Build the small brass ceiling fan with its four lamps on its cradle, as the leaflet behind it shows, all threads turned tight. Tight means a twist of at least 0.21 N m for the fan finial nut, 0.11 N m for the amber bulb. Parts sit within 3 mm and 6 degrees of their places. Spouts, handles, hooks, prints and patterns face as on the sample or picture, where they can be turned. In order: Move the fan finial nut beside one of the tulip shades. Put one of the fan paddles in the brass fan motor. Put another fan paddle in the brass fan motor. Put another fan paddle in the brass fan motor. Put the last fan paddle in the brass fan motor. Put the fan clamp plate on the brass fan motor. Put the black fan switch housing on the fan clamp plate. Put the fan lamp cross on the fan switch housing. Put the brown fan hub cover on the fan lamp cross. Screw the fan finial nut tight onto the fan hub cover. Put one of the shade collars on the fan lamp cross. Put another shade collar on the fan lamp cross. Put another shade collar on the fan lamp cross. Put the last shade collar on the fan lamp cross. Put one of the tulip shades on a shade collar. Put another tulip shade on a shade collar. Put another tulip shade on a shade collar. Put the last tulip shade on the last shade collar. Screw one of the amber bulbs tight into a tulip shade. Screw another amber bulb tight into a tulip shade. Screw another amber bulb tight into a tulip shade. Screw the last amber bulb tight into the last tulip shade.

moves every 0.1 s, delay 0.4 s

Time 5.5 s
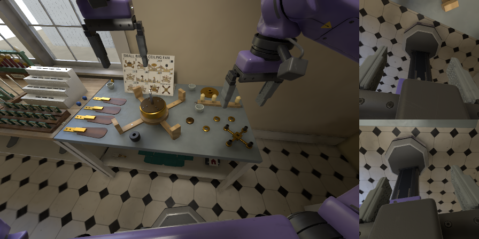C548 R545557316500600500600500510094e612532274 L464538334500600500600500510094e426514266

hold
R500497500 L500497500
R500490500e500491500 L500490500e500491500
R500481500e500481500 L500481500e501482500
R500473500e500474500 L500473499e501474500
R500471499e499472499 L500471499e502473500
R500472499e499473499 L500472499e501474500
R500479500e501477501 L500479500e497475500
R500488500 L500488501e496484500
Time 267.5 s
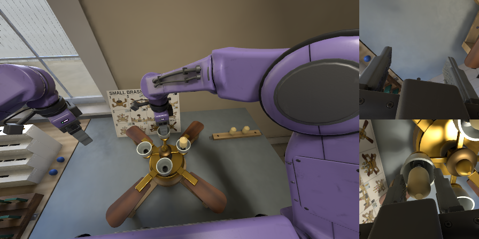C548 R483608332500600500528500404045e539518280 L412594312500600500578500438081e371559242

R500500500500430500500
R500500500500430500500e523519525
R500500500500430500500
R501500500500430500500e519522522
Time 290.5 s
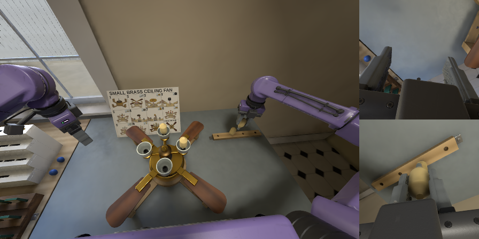C548 R579619350500600501401500516031e624560279 L411594312500600500578500438081e371560242

R441467464499452501500
R441466464499452500500
R440466464499451500500
R440466464499451500500e467479522
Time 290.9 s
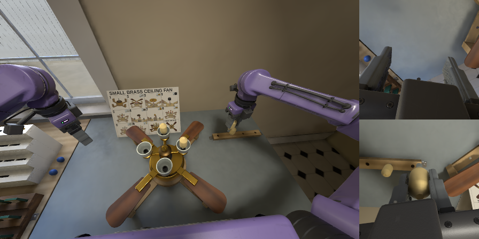C548 R558606337501600501409501459031e621555281 L411594312500600500578500438081e371560242

R440467464499451501500
R440470464499451501500
R440475463499451501500
R440488463500451501500
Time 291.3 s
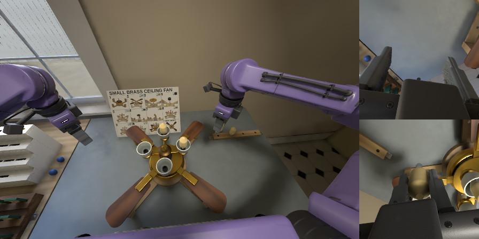C548 R538595324501600500447501415031e613546287 L411594312500600500578500438081e371560242

R440502463499451501500e448513536
R441518464499451500500e442537545
R444528466499454500500e437557547
R454536473499463501500e443567538
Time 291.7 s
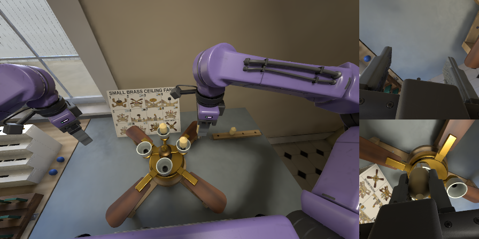C548 R518584311501600500503500400031e599539294 L411594312500600500578500438081e371560242

R466538480499473502500e457566526
R481533488500485502500e475550514
R493525494
R499514498
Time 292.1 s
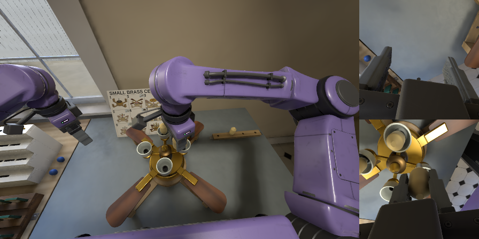C548 R498587299501600500558500419031e579548307 L411594312500600500578500438081e371560242

hold
hold
hold
R500500499
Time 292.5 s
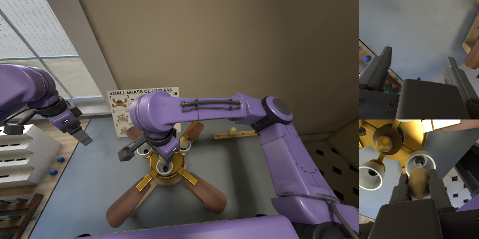C548 R489599293500600500576500435031e567567314 L412594312500600500578500438081e371560242

R500502499
R499504498
R498506498
R498506497
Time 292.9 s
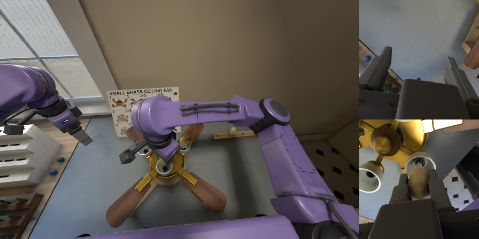C548 R489601293500600500576501435031e567568314 L412594312500600500578500438081e371560242

R498506497
R498506497
R499505498
R500505499
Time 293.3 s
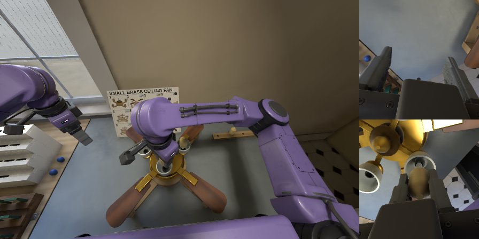C548 R488602293500600500576500435031e567569314 L411594312500600500578500438081e371560242

R500505500
R500506500
R500506500
R500506500
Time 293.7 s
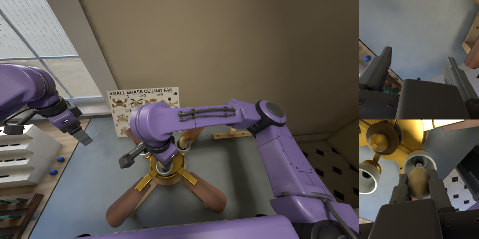C548 R488604292500600500576500435031e566570314 L411594312500600500578500438081e371560242

R500505500
R500504500
R500503499500500499500
hold
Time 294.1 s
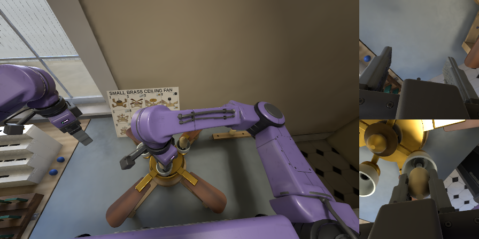C548 R488606292500600500576500435031e566572314 L411594312500600500578500438081e371560242

R500500500500500500500
hold
hold
hold
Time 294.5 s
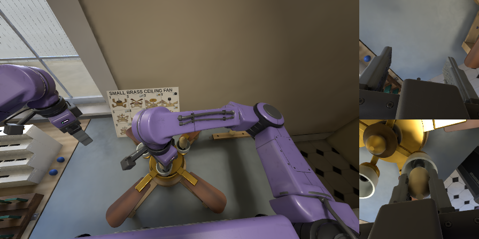C548 R488607292500600500576500435031e566572314 L411594312500600500578500438081e371560242

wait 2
R500500500500524500500
R500501500500549500500
R500501500500568500500e507464495
R500501500500572499500
R500501500500573499500e505463492
R500501500500573499500
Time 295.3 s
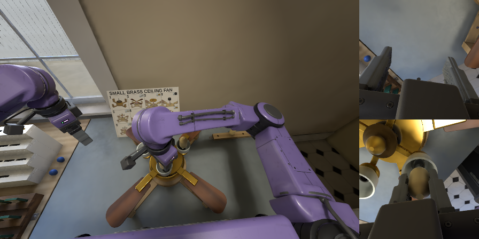C548 R488607292500600500573500431031e566571314 L411594312500600500578500438081e371560242

R500501500500573499500e503464489
R501501500500572499500
R501501500500572499500e500465485
R501501500500572500500
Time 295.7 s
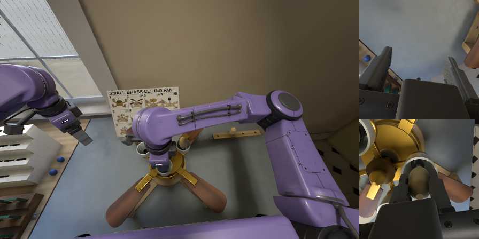C548 R487607292499600500508500400031e569558312 L411594312500600500578500438081e371560242

R501501500500573500500
R501501500499572500500e496464479
R501501500499572499500
R501501500499572499500e492468477
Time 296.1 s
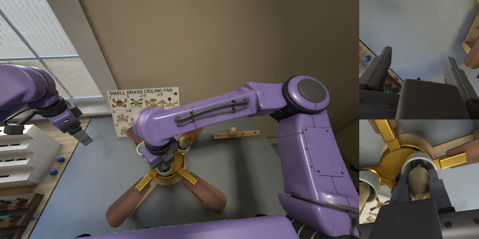C548 R488608292500600500427500431031e570546308 L411594312500600500578500438081e371560242

R501501500500573499500
R501501500500573499500e489469471
R501501500500572499500
R501501500500572499500
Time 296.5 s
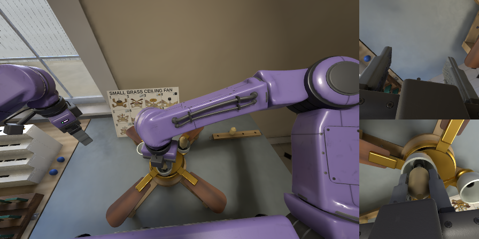C548 R488608292499600500401499513031e569533301 L412594312500600500578500438081e371560242

R501501500500572499500e483472464
R501501500500572499500
R501501500500572499500e481478464
R501500500500573499500e485485473
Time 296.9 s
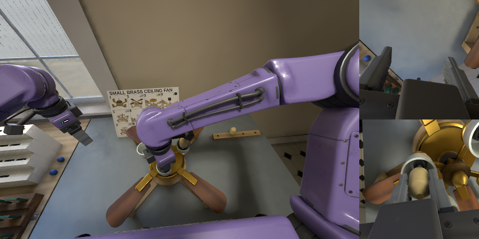C548 R488608292500600500457500590031e566521290 L412594312500600500578500438081e371560242

R501500499500573499500e491493485
R501500499500572499500e498498497
R501500499500572500500e499500501
R501500499500572500500e499500501
